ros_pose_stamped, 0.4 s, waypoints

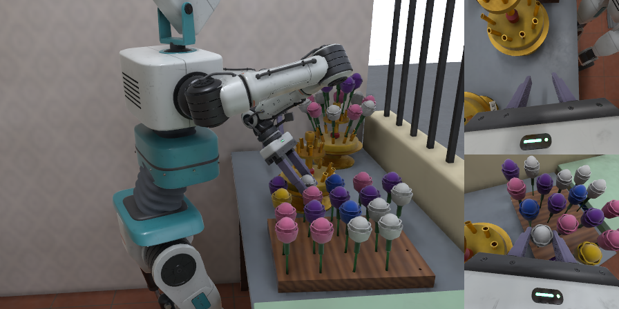R 365 -198 155, 36 -56 -74, -84 -55 0, 53. L 479 180 142, -11 -40 -91, -96 27 -1, 54. Base. Camera -320 -1118 704, 41 84 -36, 89 -45 -3
right_pose: {position: {x: 0.3652, y: -0.1985, z: 0.1554}, orientation: {x: 0.822, y: -0.443, z: 0.315, w: 0.172}}
right_gripper: {position: 0.0528}
left_pose: {position: {x: 0.4785, y: 0.1796, z: 0.1415}, orientation: {x: 0.590, y: -0.779, z: 0.131, w: 0.168}}
left_gripper: {position: 0.0543}
base: {forward: 0.0000, left: 0.0000, turn_left: 0.000}

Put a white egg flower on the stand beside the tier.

right_pose: {position: {x: 0.3665, y: -0.1757, z: 0.1954}, orientation: {x: 0.822, y: -0.442, z: 0.315, w: 0.173}}
right_gripper: {position: 0.0499}
base: {forward: -0.0006, left: 0.0000, turn_left: 0.000}
